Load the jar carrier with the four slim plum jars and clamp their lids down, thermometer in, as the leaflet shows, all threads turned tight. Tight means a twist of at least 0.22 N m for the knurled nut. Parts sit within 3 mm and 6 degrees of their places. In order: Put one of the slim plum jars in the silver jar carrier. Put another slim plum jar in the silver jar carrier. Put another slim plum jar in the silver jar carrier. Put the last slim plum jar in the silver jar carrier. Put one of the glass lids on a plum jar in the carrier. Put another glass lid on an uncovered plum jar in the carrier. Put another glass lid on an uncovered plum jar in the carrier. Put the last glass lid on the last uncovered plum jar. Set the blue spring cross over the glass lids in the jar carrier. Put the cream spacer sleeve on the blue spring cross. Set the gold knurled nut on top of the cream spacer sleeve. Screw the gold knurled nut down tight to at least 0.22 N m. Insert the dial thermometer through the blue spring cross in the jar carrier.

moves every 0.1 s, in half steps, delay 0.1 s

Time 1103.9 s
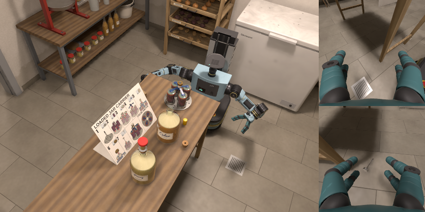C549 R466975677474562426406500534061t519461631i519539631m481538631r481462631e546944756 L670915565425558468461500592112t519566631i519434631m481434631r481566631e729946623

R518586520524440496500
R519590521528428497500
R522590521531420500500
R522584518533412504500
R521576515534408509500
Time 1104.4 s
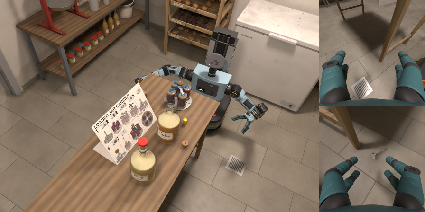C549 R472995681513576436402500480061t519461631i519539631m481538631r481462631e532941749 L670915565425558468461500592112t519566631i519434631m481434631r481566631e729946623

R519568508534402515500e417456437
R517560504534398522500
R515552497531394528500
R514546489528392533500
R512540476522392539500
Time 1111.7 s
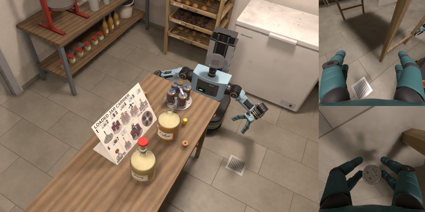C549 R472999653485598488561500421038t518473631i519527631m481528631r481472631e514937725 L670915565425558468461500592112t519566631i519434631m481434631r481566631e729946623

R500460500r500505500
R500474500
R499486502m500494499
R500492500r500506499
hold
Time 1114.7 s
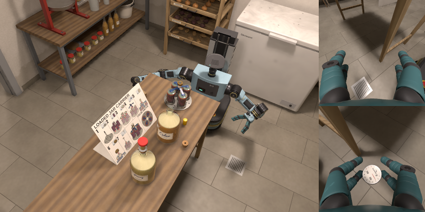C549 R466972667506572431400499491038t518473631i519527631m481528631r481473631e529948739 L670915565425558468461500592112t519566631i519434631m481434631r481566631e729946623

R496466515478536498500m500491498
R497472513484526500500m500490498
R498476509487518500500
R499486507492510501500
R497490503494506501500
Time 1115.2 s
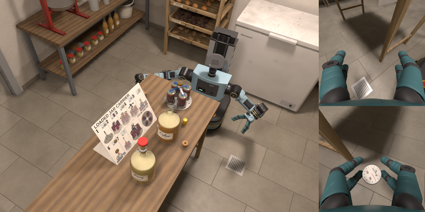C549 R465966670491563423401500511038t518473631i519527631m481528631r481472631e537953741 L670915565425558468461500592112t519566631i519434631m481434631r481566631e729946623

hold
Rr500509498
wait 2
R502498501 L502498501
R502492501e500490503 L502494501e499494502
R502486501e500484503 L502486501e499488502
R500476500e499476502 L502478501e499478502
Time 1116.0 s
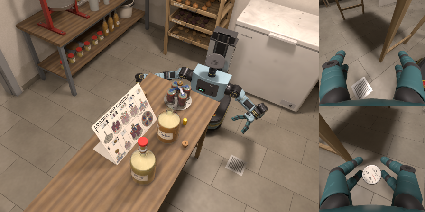C549 R465965670490563423401500512038t518473631i519527631m481528631r481472631e537952742 L670915565425558468461500592112t519566631i519434631m481434631r481566631e729945623

R500470500e500470500 L500470500e500470500
R500462500r500510498e500462500 L500462500e500462500
R500454500m500490498e500454500 L500456500e500456500
R502446501e500450500 L502448501e500450500
R502440501e497446500 L502440501e503444497
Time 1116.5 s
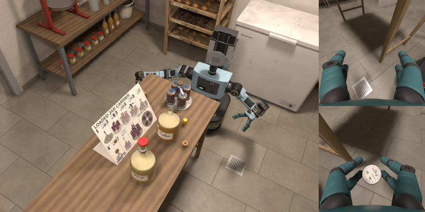C549 R464958670490563423401500512038t518473631i519527631m481527631r481472631e537944742 L670907565425558468461500592112t519566631i519434631m481434631r481566631e729937623

R502436501e497446500 L502436501e502440494
R500438500e497446500 L499440502e503442497
R500444500e498448499 L499446502e501446498
R500448500e500448500 L500448500e500450500
R500450500m500489499e500450500 L502450501e500450500
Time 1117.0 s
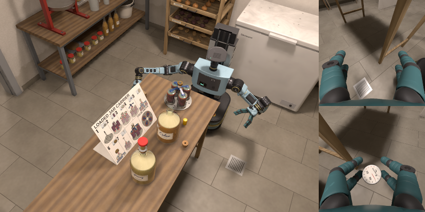C549 R465945670491563423401500512038t518473631i519527631m481527631r481472631e536932742 L670895566425558468461500592112t519566631i519434631m481434631r481566631e729925622

R502450501e500450500 L502452501e499452502
R502450501e500450500 L502450501e499452502
R502446501r500511498e500448500 L502448501e500448500
R500448500m500489497e500448500 L502448501e500448500
R500446500e498448499 L500446500e500448500
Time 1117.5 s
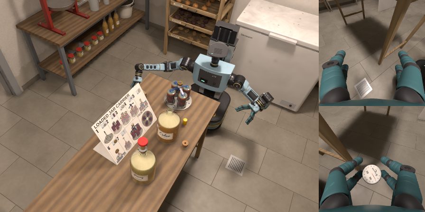C549 R465934670491563423401500512038t518473631i519527631m481527632r481472631e537921742 L670884566425558468461500592112t519566631i519434631m481434631r481566631e729914622

R500448500e500448500 L500448500e500448500
R502444501m500490497r500511497e500448500 L500446500e501446498
R502446501e500448500 L502448501e500448500
R502448501m500490497r500512497e500448500 L502448501e500450500
R500450500e500448500 L502450501e499450502
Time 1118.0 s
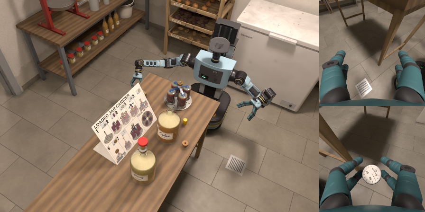C549 R465922670490563423401500512038t518473631i519527631m481527631r481472631e537910742 L670872565425558468461500592112t519566631i519434631m481434631r481566631e729902622

R500446500e500448500 L502446501e500448500
R500446500e498448499 L502446501e500448500
R502446501m500489497e500448500 L502448501e500448500
R502448501e500448500 L500450500e499450502
R502446501e500448500 L500448500e500448500
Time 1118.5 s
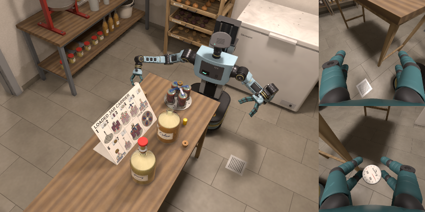C549 R465911670491563423401500512038t518473631i519527631m481527631r481473631e537899742 L670861565425558468461500592112t519566631i519434631m481434631r481566631e729891622

R500446500e500448500 L500448503e500448500
R500448500e500448500 L500448503e500450500
R500448500e500448500 L502448501e500448500
R502450501e500448500 L502448501e500450500
R502448501e500448500 L502448501e500448500
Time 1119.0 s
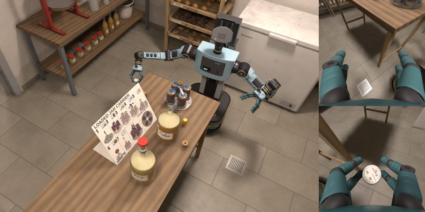C549 R465900670490563423401500512038t518473631i519527631m481527631r481473631e537887742 L670850565425558468461500592112t519566631i519434631m481434631r481566631e729880622

R502446501e500448500 L502448501e500448500
R502444501e500448500 L502446501e500448500
R500446500e500448500 L502448501e500448500
R499448502e500448500 L500448500e500450500
R499448502e500448500 L500448500e500448500
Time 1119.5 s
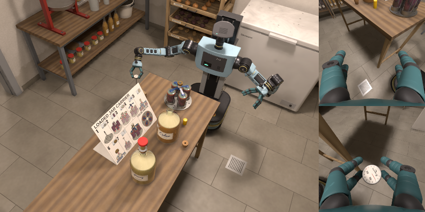C549 R465889670490563423401500512038t518473631i519527631m481527631r481473631e536876742 L670838566425558468461500592112t519566631i519434631m481434631r481566631e729869622

R502448501e500448500 L502448501e500448500
R502446501e500448500 L502446501e500448500
R502446501e500448500 L502446501e500448500
R502446501r500512497e500448500 L502446501e500448500
R502446501e500448500 L502448501e500448500
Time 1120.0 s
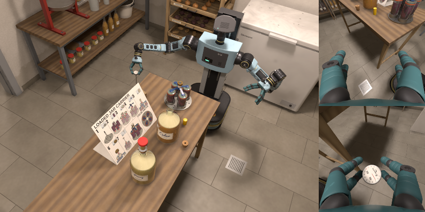C549 R465878670490563423401500512038t518473631i519527631m481527631r481473631e537865742 L670827565425558468461500592112t519566631i519434631m481434631r481566631e729857622

R502450501m500488497e500450500 L502452501e499452502
R502454501e501452498 L502456501e497456503
R500462500e503454500 L502464501e496460507
R500470500e503464500 L500472503e498470506
R502480501e500476500 L500480503e497478503
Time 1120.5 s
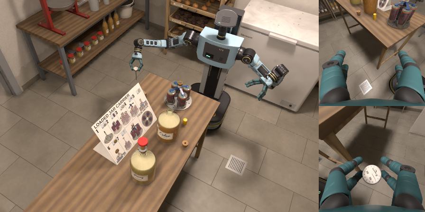C549 R464868670490562423401500512038t518473631i519527631m481527631r481473631e537855742 L670817565425558468461500592112t519566631i519434631m481434631r481566631e729848623

R502488501 L502488501
hold
Rr500512498
hold
hold
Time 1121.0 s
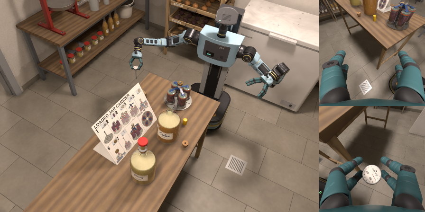C549 R465866670490563423401500512038t518473631i519527631m481527631r481473631e537853742 L670816565425558468461500592112t519566631i519434631m481434631r481566631e729847623

hold
R502494501 L500494500
R502486501r500513497e500488500 L500486500e500486500
R502478501e500478500 L502478501e500478500
R502468501e500466500 L500468503e499470502
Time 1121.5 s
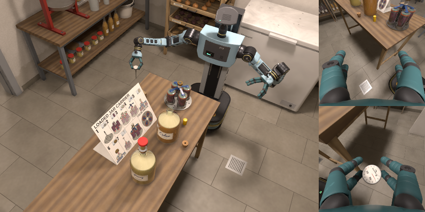C549 R465864670490563423401500512038t518473631i519527631m481527631r481473631e537852742 L670814565425558468461500592112t519566631i519434631m481434631r481566631e729845623

R500462503e500460500 L500462503e499462502
R502452501e500452500 L502454501e500454500
R500444500e498448499 L502446501e501448498
R502438501e497446500 L502438501e504442495
R502436501e497446500 L502436501e504440495
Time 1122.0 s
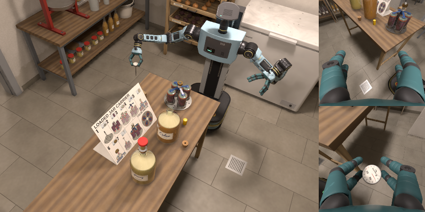C549 R465854670490563423401500512038t518473631i519527631m481527631r481473631e537842742 L670803565425558468461500592112t519566631i519434631m481434631r481566631e729835623

R502438501r500513496e497446500 L502440501e503442497
R500444500m500487497e498448499 L502444501e501446498
R500446500e500448500 L502448501e500448500
R500448503e500448500 L502448501e500450500
R500450503e500448500 L502450501e499450502
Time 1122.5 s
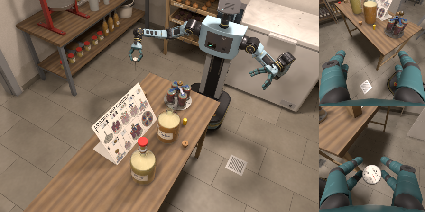C549 R464842670490563423401500512038t518473631i519527631m481527631r481473631e536830742 L670791565425558468461500592112t519566631i519434631m481434631r481566631e729822622

R502448501e500448500 L502448501e499450502
R502446501e500448500 L502446501e500448500
R502446501e500448500 L502448501e500448500
R502446501e500448500 L502446501e500448500
R502446501e500448500 L500448503e500448500
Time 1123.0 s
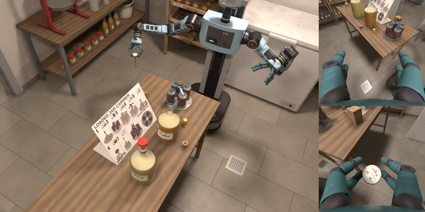C549 R465830670490563423401500512038t518473631i519527631m481527631r481473631e537819742 L670780565425558468461500592112t519566631i519434631m481434631r481566631e729811622

R502448501e500448500 L500448503e500450500
R502450501e500450500 L502450501e499450502
R502446501e500448500 L502446501e500448500
R502446501r500513497e500448500 L502448501e500448500
R502446501e500448500 L502448501e500450500
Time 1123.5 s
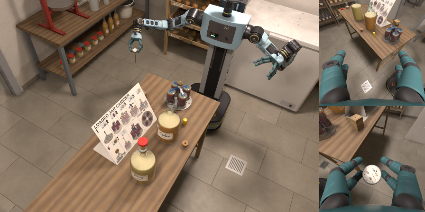C549 R465819670490563423401500512038t518473631i519527631m481527631r481473631e537808742 L670769565425558468461500592112t519566631i519434631m481434631r481566631e729800622

R502446501e500448500 L502448501e500448500
R502446501e500448500 L502448501e500448500
R502446501e498448499 L502446501e500446500
R500448503e500448500 L502448501e500448500
R500446503e500448500 L502446501e500448500
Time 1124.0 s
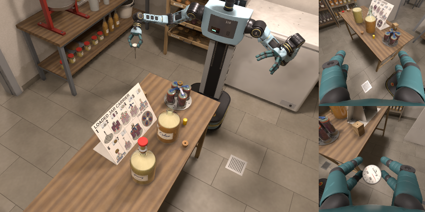C549 R465808670491563423401500512038t518473631i519527631m481527631r481473631e537796742 L670757565425558468461500592112t519566631i519434631m481434631r481566631e729789622

R502446501e500446500 L502446501e500448500
R502446501e500446500 L503446503e500448500
R502446501e500446500 L503448503e500448500
R502448501e500448500 L500450503e499450502
R502446501m500486497e500448500 L500448503e500448500
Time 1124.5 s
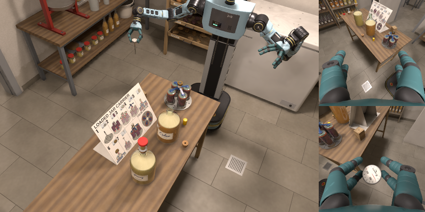C549 R465796670490563423401500512038t518473631i519527631m481527631r481473631e537785742 L670746565425558468461500592112t519566631i519434631m481434631r481566631e729777622

R502448501e500448500 L502448501e500448500
R502446501e498448499 L502446501e501446498
R502446501e498448499 L502446501e500448500
R502446501e498448499 L502446501e500448500
R502448501e500448500 L503448503e500448500
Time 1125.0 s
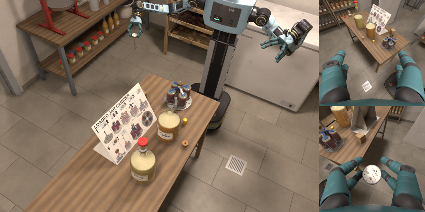C549 R465785670491563423401500512038t518473631i519527631m481527631r481473631e537774742 L670734565425558468461500592112t519566631i519434631m481434631r481566631e729766622

R502452501e500448500 L503452503e499452502
R502458501e503450500 L502458501e498456506
R500466503e503458500 L502466501e495464506
R500474503e501470498 L500476503e497474503
R502484501e500484500 L500486503e499486502
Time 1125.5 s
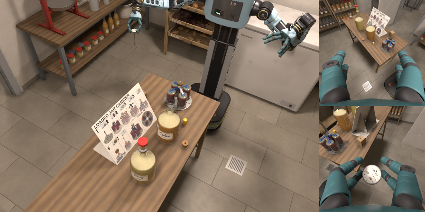C549 R464777670490562423401500512038t518473631i519527631m481527631r481473631e537764742 L670726565425557468461500592112t519566631i519434631m481434631r481566631e728757623

Rr500513498 L502492501
hold
hold
hold
R511496493r500513497 L487500503
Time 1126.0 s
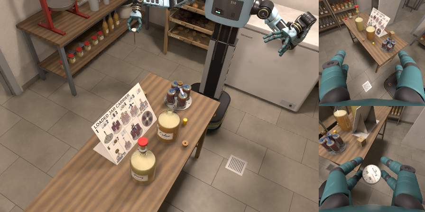C549 R465776670490563423401500512038t518473631i519527631m481527631r481472632e537763742 L670725565425558468461500592112t519566631i519434631m481434631r481566631e729756623

R521494484 L470502502501500498500
R534494471500498500500 L445506501501500496500
R546494460500496500500 L423508502502500494500
R559492447500494500500r500514496 L401514504502498494500
R569492438500492500500 L381520506501498496500
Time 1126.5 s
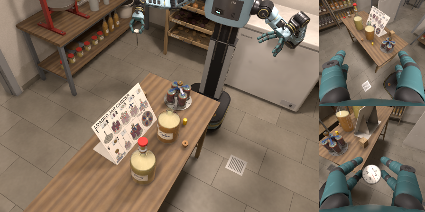C549 R472775663492563423401500511038t518473631i519527631m481527631r481472632e539765742 L657727565427561468460500592112t519566631i519434631m481434631r481566631e730751620

R579490428500488500500 L366530509
R587488421498486499500m500486497 L358540513
R593488418498482499500 L360556520496502507500
R594488417498480499500 L366570525495506516500
R594488417500480500500r500513496 L378586530491510524500
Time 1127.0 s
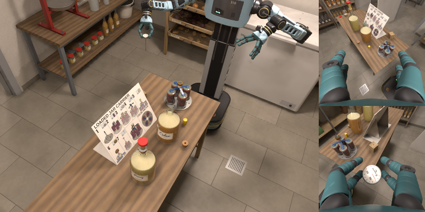C549 R490773645500563422400500500038t518473631i519527631m481527631r481473631e539766740 L627737568427560468460500592112t519566631i519434631m481434631r481566631e733735612

R594486417500480500500e472492480 L384596535489516530500
R594486417500480500500e466490475 L392606538488522534500
R594486417498480499500 L396612542487526538500
R593488418498482499500 L402616541488530540500
R591488420498484499500 L403618540491534539500
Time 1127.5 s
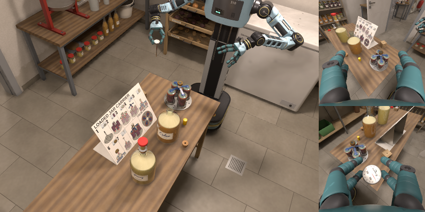C549 R510771626510563423401500486038t518473631i519527631m481527631r481473631e532765734 L603760576411539477475500597112t519566631i519434631m481434631r481566631e723754613

R586488426498488499500 L407612535494534536500
R578488429498490499500 L415602529495532532500e430564500
R566490441500492500500 L425586522497526526500e422572514
R556492450 L436566518498522522500e418574528
R543492466499496502500 L450546516499518514500
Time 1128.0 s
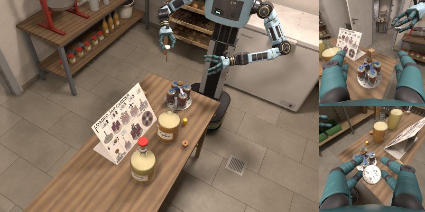C549 R526769611516564425402500480038t518473631i519527631m481527631r481473631e526764723 L585780582401517498498500600112t519566631i519434631m481434631r481566631e708769616

R530494478 L466530513500512510500
R519496487498498499500 L482516509501506506500
R511498493m500486496 L492508504500504503500
R505498497
hold
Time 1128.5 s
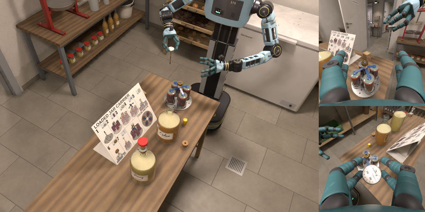C549 R530769608517563424402500478038t518473631i519527631m481527631r481473631e525765719 L580785583401512504504500600112t519566631i519434631m481434631r481566631e701774619

hold
Rr500514496
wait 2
Rr500514497
hold
R503498503
R505498504
hold
Rr500515497
hold
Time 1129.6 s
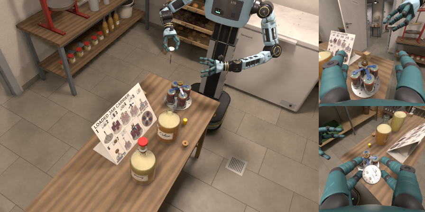C549 R531769608517563424402500478038t518473631i519527631m481527631r481472631e525765719 L580785583401512504504500600112t519566631i519434631m481434631r481566631e701774619

hold
R506492492500504500500
R512488479500510500500
R522482461500518500500
R530478447499526502500m500487496 L503498500
R537478432499534502500r500515496
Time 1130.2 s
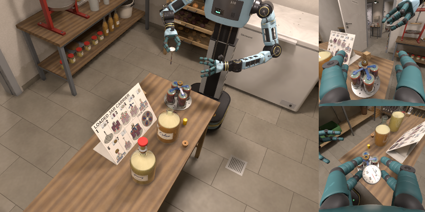C549 R532767603512563424401500485038t518473631i519527631m481527631r481473631e525766712 L580785583401512504504500600112t519566631i519434631m481434631r481566631e701774619

R542482423499540502500
R545496416500542500500
R547510414498542499500
R546522419497538500500m500486497
R543530429499532502500
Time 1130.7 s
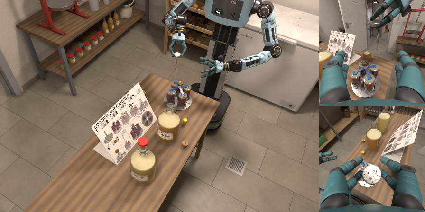C549 R540766585489564424401500514038t518473631i519527631m481527631r481473631e533772689 L580785583401512504504500600112t519566631i519434631m481434631r481566631e701774619

R535532444499524502500
R527530457499518502500
R519524474
R511516486499506502500
R505510497
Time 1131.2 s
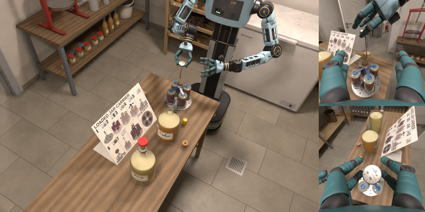C549 R546772574477563426404499529038t518473631i519527631m481528631r481473631e541774680 L580785583401512504504500600112t519566631i519434631m481434631r481566631e701774619

R500506500
hold
Rr500514496
hold
Rm500485497
hold
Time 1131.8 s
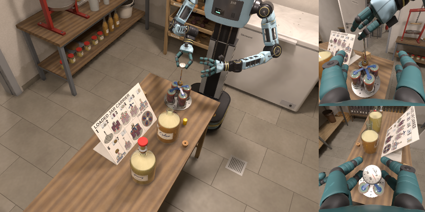C549 R546774574476563426405499530038t518473631i519527631m481528631r481473631e541774680 L580784583401512504504500600112t519566631i519434631m481434631r481566631e701774619

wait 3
R500498503
hold
hold
R500504500
R498508499
R500512497r500513496
R498512499m500484496
R500510500
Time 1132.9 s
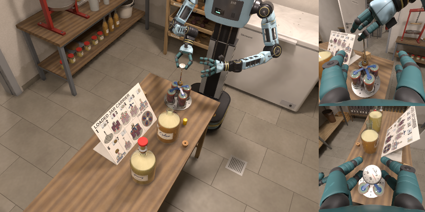C549 R546775573476563426405499530038t518473631i519527631m481527631r481473631e541774680 L580784583401512504504500600112t519566631i519434631m481434631r481566631e701774619

R500508503
R500506503r500514497
R500502503m500485496
hold
hold
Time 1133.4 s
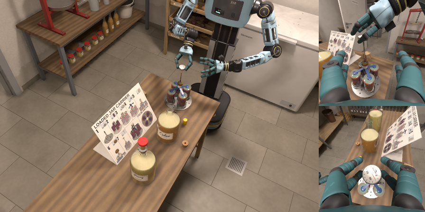C549 R546777573476563426405499530038t518473631i519527631m481527631r481472631e542774681 L580784583401512504504500600112t519566631i519434631m481434631r481566631e701774619

R502502501
R502506501
R500508503
R500508503
R500508503e495498503
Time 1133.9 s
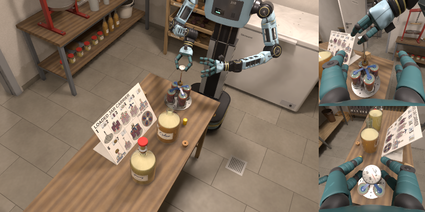C549 R546778573476563426405499530038t518473631i519527631m481527631r481472631e542775681 L580784583401512504504500600112t519566631i519434631m481434631r481566631e701774619

R500510503r500515497
R500510503
R500508503
R500506503m500486496
R500502503
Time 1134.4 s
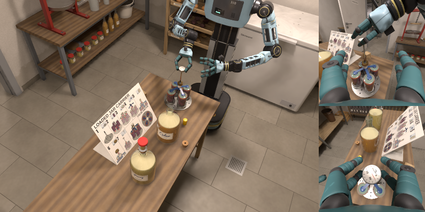C549 R546780573476563426405499530038t518473631i519527631m481527631r481472631e541775682 L580784583401512504504500600112t519566631i519434631m481434631r481566631e701774619

Rr500515496
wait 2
R500508503
R500520503
R500534503
R500542503
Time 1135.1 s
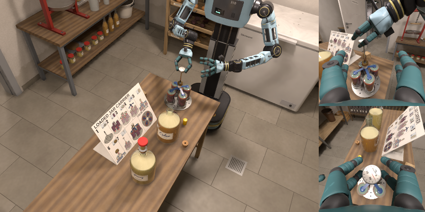C549 R546783573476563426405499530038t518473631i519527631m481527631r481472631e542775684 L580784583401512504504500600112t519566631i519434631m481434631r481566631e701774619

R500546503r500516496
R502552504
R502554504
R502554504e504506511
R500554503
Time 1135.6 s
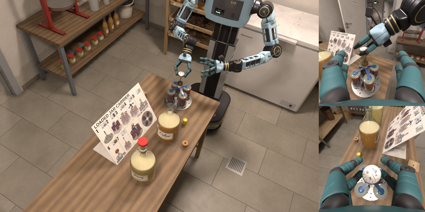C549 R546794573476563426405499530038t518473631i519527631m481527631r481472631e544778687 L580784583401512504504500600112t519566631i519434631m481434631r481566631e701774619

R500552503
R500548503
R502542501
R500532503m500487496r500516495
R500522503
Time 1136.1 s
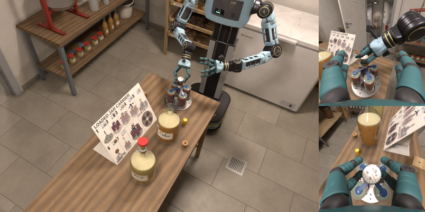C549 R546805573476563426405499530038t518473631i519527631m481527631r481473631e545779689 L580784583401512504504500600112t519566631i519434631m481434631r481566631e701774619

hold
Rm500486496
R500500503r500515496
Rm500485496
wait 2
Rt500490500i500510500m500496498r500504498 L510494500500498497500
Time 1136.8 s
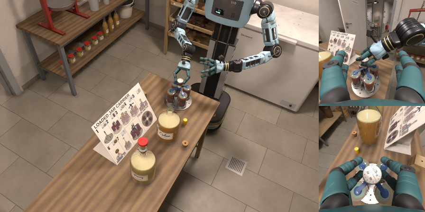C549 R546807573476563426405499530038t518473631i519527631m481528631r481474631e546779689 L580784583401512504504500600112t519566631i519434631m481434631r481566631e701774619

R502498504m500497498r500502498 L523488501499496494500
R504490511m500499499r500500499 L537478499498494490500
R506482521m500500499r500499500 L551472498499492486500
R506468533m500502500r500498500 L565462496501492480500
R501458542498500499500m500503500r500497500e480496530 L573458495502492476500
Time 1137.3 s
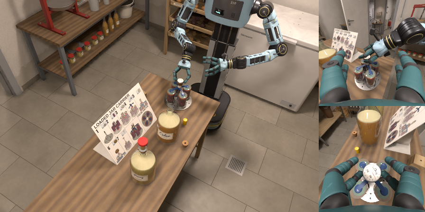C549 R547804576476563426405499530057t518463631i519536631m481529630r481471630e545779691 L588780582402521500500500600112t519566631i519434631m481434631r481566631e712766615

R487446551496500499500m500506501r500494500e467492540 L573456495500492474500
R467434556494500501500m500506501r500493501 L565460493501492477500
R456426560493500502500m500505501 L552466493500492482500
R454422560493498502500 L538474495500492487500
R460426555493498502500 L524484496501494493500
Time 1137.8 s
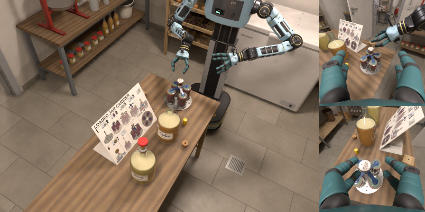C549 R541791587477560423404500529057t518463631i519537631m481536631r481464631e537777702 L602773580407536493493500600112t519566631i519434631m481434631r481566631e725749611

R464434548495500503500m500501500
R472448537496502502500e470478527
R477460528 L500498503
R488476518
hold
